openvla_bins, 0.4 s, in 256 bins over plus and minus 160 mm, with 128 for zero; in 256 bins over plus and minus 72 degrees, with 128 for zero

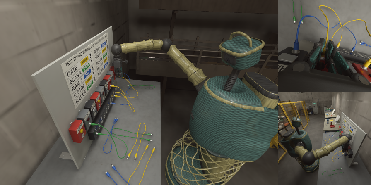R -176 -152 1208, 3 82 58, -12 58 -81, 12. Base. Camera 831, 2 -81 -58

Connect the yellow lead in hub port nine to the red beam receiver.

130 128 128 128 128 128 76 128 128 128
